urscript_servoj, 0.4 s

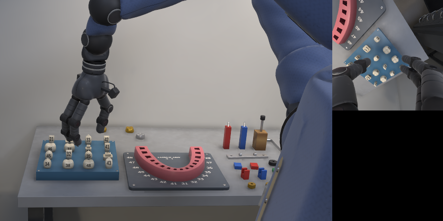R joints -33 132 32 118 -66 18 74, 676 -429 933, 12 -7 -99, 30 95 -3, 80, tips 0 -56 177, 15 47 178, -15 47 178. Torso joints 508. Base. Camera 95 777 1420, 27 -92 -30, -95 -31 7
servoj([-0.5752, 2.2990, 0.5648, 2.0563, -1.1463, 0.3088, 1.2972])
rq_move(120)
set_thumb([0.000, -0.056, 0.177])
set_index([0.015, 0.047, 0.178])
set_middle([-0.015, 0.047, 0.178])
set_torso([0.508])
set_base([0.000, 0.000, 0.0000])

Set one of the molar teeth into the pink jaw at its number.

servoj([-0.5984, 2.3064, 0.4916, 2.0162, -1.0721, 0.3901, 0.6356])
rq_move(176)
set_thumb([0.000, -0.039, 0.177])
set_index([0.015, 0.027, 0.178])
set_middle([-0.015, 0.027, 0.178])
set_base([0.000, 0.000, -0.0007])
